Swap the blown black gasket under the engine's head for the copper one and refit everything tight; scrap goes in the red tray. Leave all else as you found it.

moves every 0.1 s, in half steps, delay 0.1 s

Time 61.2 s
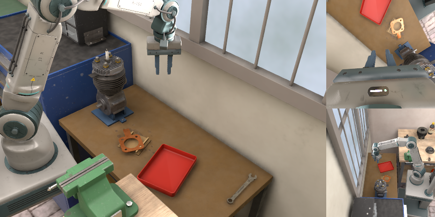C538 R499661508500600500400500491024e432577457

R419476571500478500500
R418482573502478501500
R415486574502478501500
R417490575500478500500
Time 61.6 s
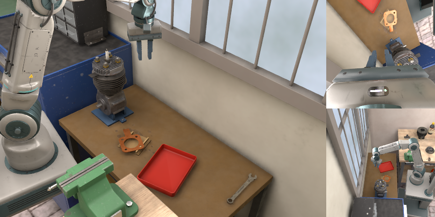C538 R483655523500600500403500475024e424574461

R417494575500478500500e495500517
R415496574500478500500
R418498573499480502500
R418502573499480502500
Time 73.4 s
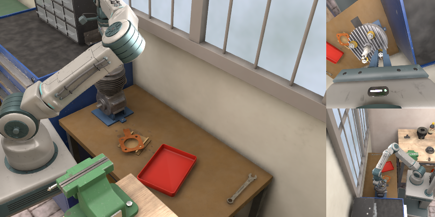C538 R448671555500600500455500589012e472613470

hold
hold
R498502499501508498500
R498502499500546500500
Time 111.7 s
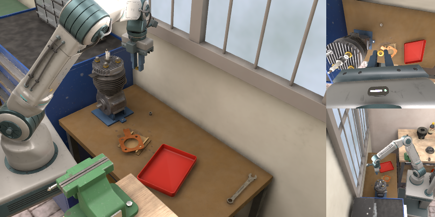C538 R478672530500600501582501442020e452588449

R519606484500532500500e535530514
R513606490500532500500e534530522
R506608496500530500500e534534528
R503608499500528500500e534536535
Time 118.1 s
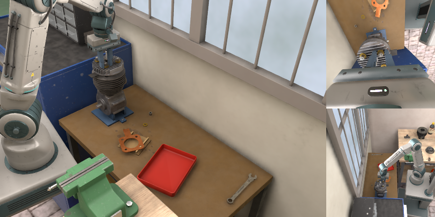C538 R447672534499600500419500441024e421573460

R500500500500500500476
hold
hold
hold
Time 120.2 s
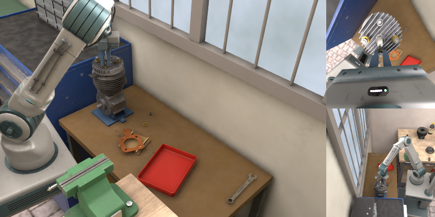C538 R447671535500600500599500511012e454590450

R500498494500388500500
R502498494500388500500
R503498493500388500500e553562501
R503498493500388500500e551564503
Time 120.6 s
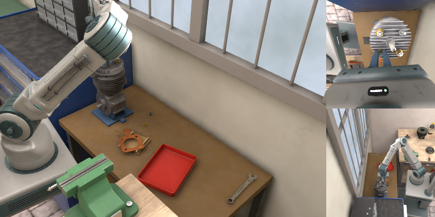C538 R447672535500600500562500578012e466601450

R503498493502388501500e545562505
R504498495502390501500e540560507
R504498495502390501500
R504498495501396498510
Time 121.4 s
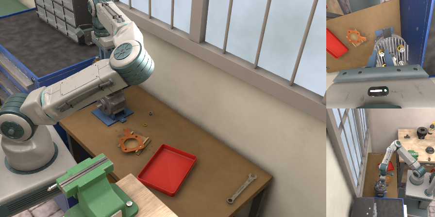C538 R448671534500600500444500583022e479620453

R499500502500544500500
R497500501500586500500e474456490
R500500500499612502500
R500500500499616502500e462442487
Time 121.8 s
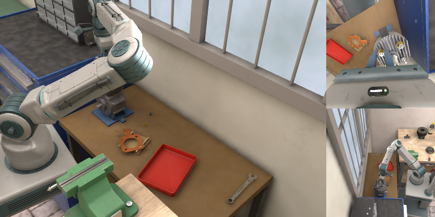C538 R447672535500600500470500595022e477616452

R500498500498616499500
R500500500498616499500e455440493
R500500500500618500500
R500500500499618502500e448444495
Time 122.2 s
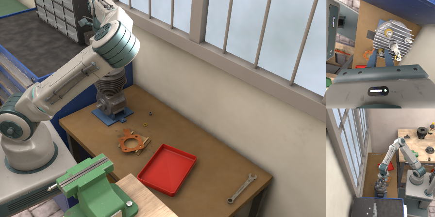C538 R447671535500600500549500587022e468603450

R500498500499616502500
R500500500499616502500e440446505
R500500500498616499500
R500500500498616499500e435450511
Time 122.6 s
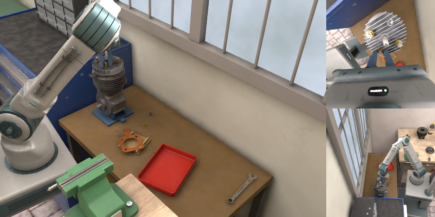C538 R447671535500600500594500533022e457592449

R499498502500614500500
R500500500499616502500
R500500500499616502500e433462519
R499500502500616500500
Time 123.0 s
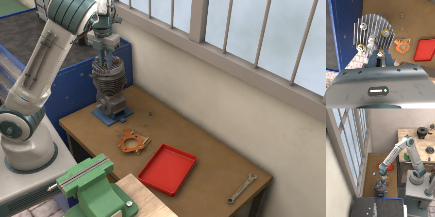C538 R448671535500600500589500454022e443582452

R500500500498614499500e441474520
R500500500498616499500
R500500500499616502500
R500500500500616500500e460486514
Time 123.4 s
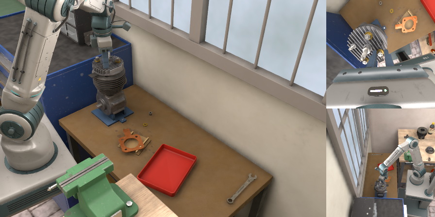C538 R447671535500600500517500401022e430576457

R501500498500616500500
R502500501500616500500
R500500500499616502500
R500500500499616502500
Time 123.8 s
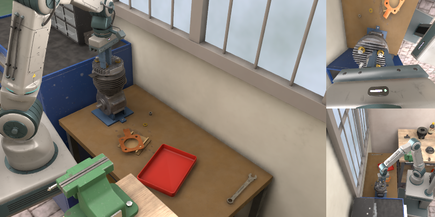C538 R448671534500600500448500415022e422573460

R501500498499616502500e484498507
R500498500498608499500
R500500500498570499500
R499500502500528500500
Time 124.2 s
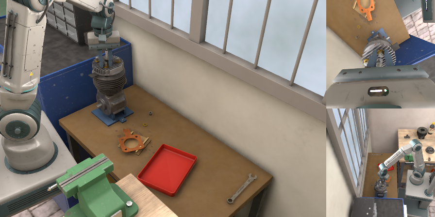C538 R447671534500600500401500489022e418573462

hold
R501500498500500500478
hold
hold
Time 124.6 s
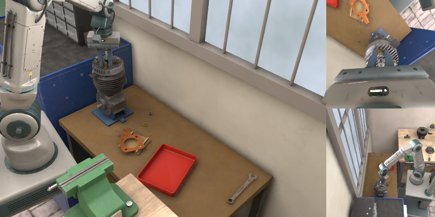C538 R447671535499600500400499501013e418573462

hold
hold
hold
R502500501500454500500
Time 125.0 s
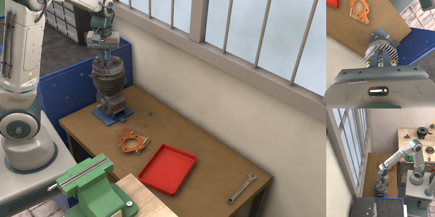C538 R447671535500600500400500501012e418573462

R502500501500408500500
R502500501502386501500e520504488
R500500500503384499500
R500500500503382499500e525504486
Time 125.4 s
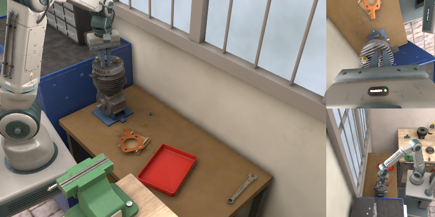C538 R447671535500600500408500462012e420573461

R501500498502384501500
R501500498502384501500
R501500498502384501500e537512482
R501500498502384501500
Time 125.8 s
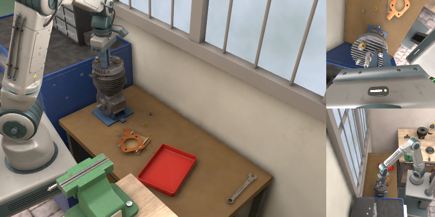C538 R447671535500600500474500403012e425574459

R499500497502384501500e552520477
R499498497503384499500
R500498496503384499500e565528476
R500498496502384501500
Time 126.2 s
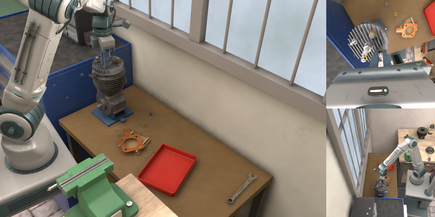C538 R447671535500600500544500410012e435578455

R500498496502384501500
R500498496502384501500e571546483
R500498496500384500500
R500498494500384500500e572556487
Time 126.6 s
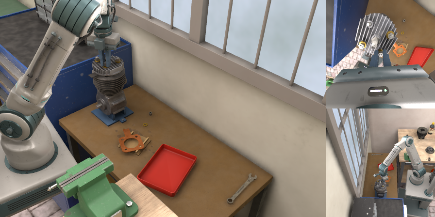C538 R447671535500600500598500481012e449585451

R500498494502384501500
R500498494502384501500
R502498494500384500500e561562498
R502496494500382500500
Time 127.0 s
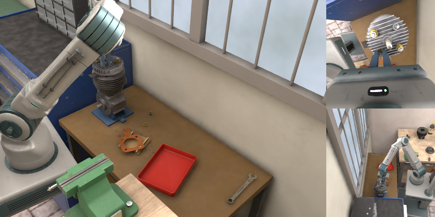C538 R447671535500600501581500559012e462597449

R502496494500382500500
R502496494500384500500e546562507
R502496494501384498500
R502496494503384499500
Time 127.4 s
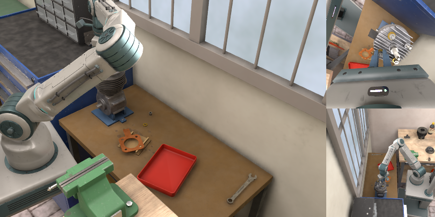C538 R447672535500600500512500599012e473609451

R502496494503392499510e534558511
R504496495500430500500
R501498496500470500500
hold
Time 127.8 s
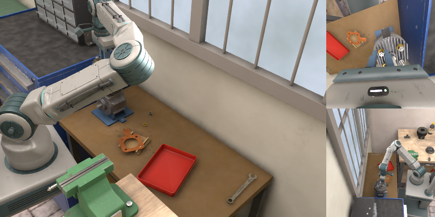C538 R447671535500600500448500585022e479620453

R498500499500508500500
R499500502500546500500
R499500502500588500500e475456488
R498500499500612500500
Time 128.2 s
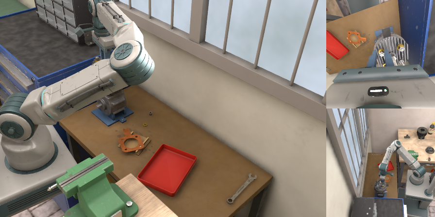C538 R448671534500600500447500585022e478618452

R498500499499616502500
R500500500497616501500e458440492
R500500500497616501500
R500500500500616500500e451442494
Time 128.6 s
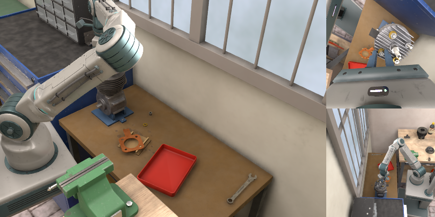C538 R447671534500600500521500598022e471606450

R500500500500616500500
R500500500500616500500e444444502
R500498500497616501500
R500498500497616501500
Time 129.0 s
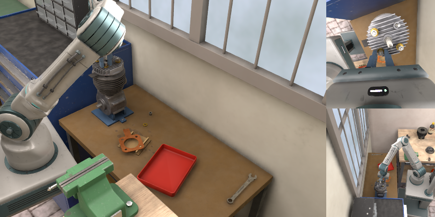C538 R447671534500600500586500552022e460594449

R499500502500616500500e432450510
R499500502500616500500
R500500500499616502500e434460515
R500500500499616502500
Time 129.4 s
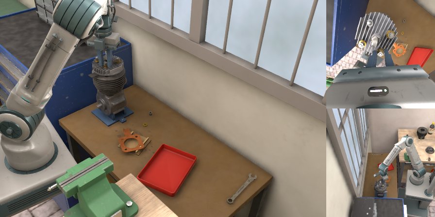C538 R447671535500600500593500463022e446584451

R500500500498616499500e436468520
R500500500498616499500
R500500500500616500500
R500500500500616500500e453482516
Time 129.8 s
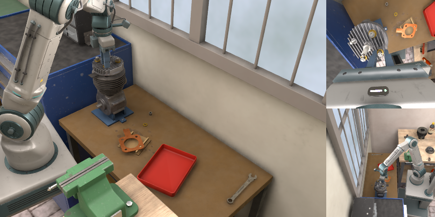C538 R447671535500600500536500407022e432577456

R500500500499614502500
R502500501499614502500
R502500501500616500500
R500498500498616499500e474494511
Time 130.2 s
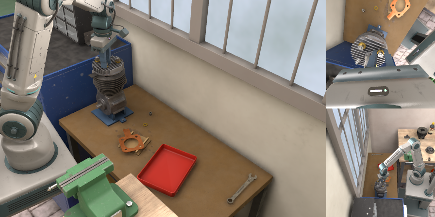C538 R448671535499600500457500410022e424574459

R501500498497616501500
R501500498499616502500
R500500500500608500500
R497500501500570500500
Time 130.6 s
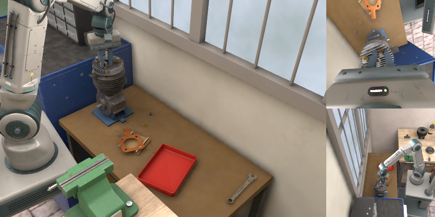C538 R448671534499600500408499460022e419573461

R500500500500528500500
hold
R500500500500500500478
R500500500
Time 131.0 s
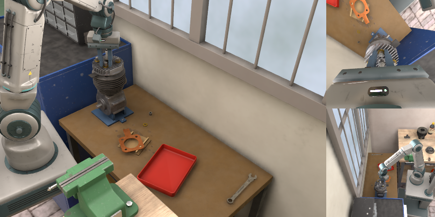C538 R447671534500600500400500501022e417572462

hold
hold
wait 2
R502500501500454500500e513502494
R502500501501408498500
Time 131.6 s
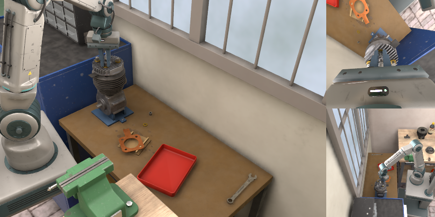C538 R447671535500600500400500501012e417572462

R502500501501386498500
R500500500503384499500e521504489
R500500500502384501500
R500500500502384501500
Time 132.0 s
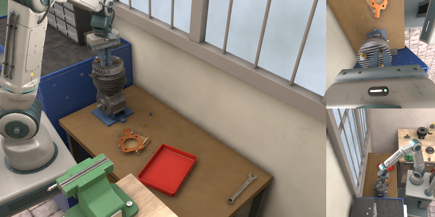C538 R447671535500600500423500436012e421573460

R501500498500384500500e529510486
R501500498502384501500
R501500498502384501500e544514481
R499500497503384499500
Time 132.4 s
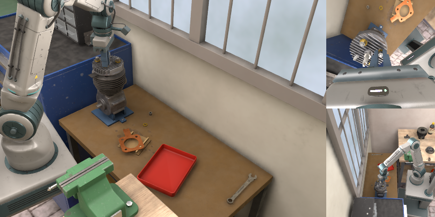C538 R447671535500600500485500401012e427575458

R499500497503384499500e558522478
R500500496502384501500
R500498496500384500500
R500498496500384500500e570540480
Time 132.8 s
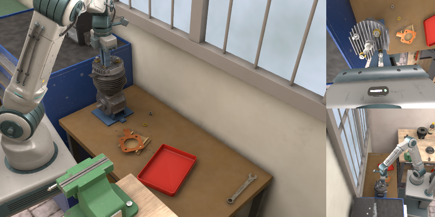C538 R447671535500600500569500428012e438579454

R500498496500384500500
R500498496502384501500
R500498494502384501500e570554486
R500498494500384500500
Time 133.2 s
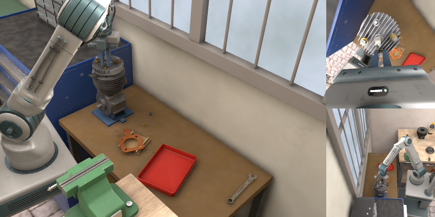C538 R447671535500600500600500491012e452588450

R500498494500384500500e567562494
R502498494500384500500
R502498494500382500500
R502498494502382501500e552562503
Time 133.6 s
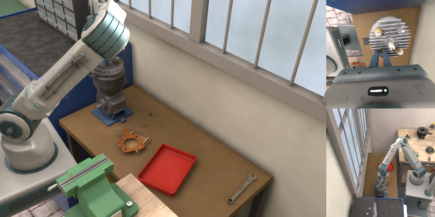C538 R447671535500600500567500574012e465600450

R502496494502384501500
R502496494503384499500e546564509
R502496494501384498500
R504496495501392498510
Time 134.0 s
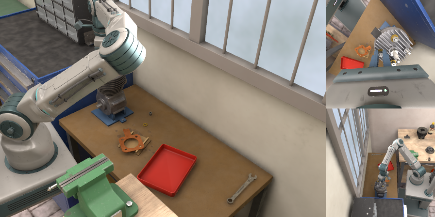C538 R447671535500600500492500600012e475612451

R504496495501430498500
R501498496500470500500
R498502499500494500500
R498502499500508500500e502504501
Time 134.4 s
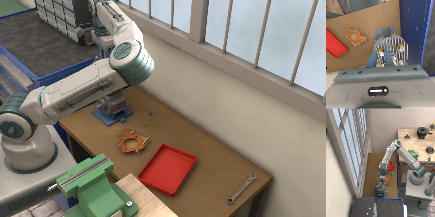C538 R448671534500600500443500582022e479619452

R498500499500546500500e491484496
R499500502499588502500
R499500502500612500500
R498500499498616499500e459438489
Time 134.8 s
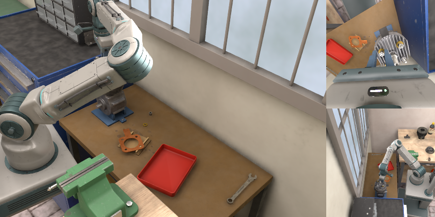C538 R448671534500600500461500592022e477615451

R498500499497616501500
R500500500499616502500e456444491
R502498501500616500500
R500500500500616500500
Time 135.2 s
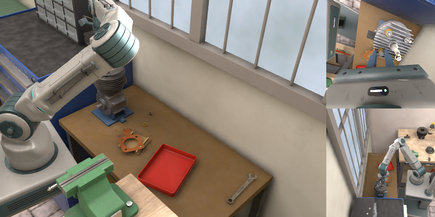C538 R447671535500600500540500592022e468603449

R500500500500616500500e442444501
R500500500499616502500
R500500500499616502500
R500500500497616501500e433450512
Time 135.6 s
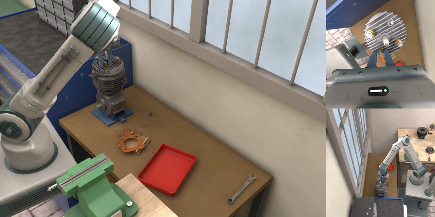C538 R447671534500600500597500524022e456591449

R497500501497616501500
R501500503500616500500e433460517
R500498500500616500500
R501500498500616500500
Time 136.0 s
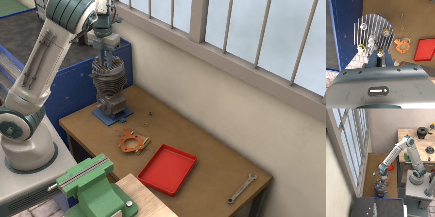C538 R447671535500600500589500454022e442581452

R500500500497616501500e440474522
R499500502497616501500
R500500500500614500500e457484517
R500500500500614500500
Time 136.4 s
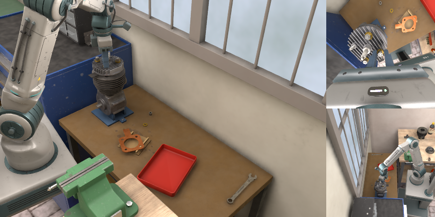C538 R447671535500600500526500404022e429576457

R501500498500616500500
R502500501500616500500
R500498500498616499500e477496510
R500498500499616502500
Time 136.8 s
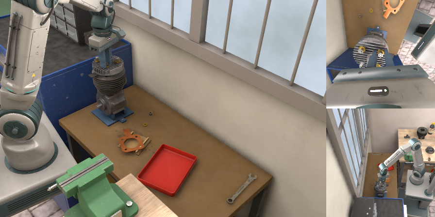C538 R447671535500600500439500420022e421573460

R500500500499616502500
R500500500500608500500
R500500500500570500500
R501500498500528500500
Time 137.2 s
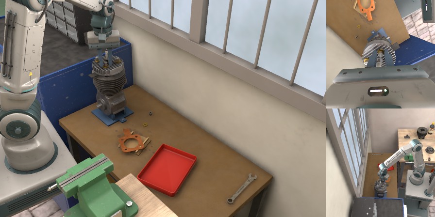C538 R447671535500600500401500488022e417573462

hold
R500500500500500500478
hold
hold
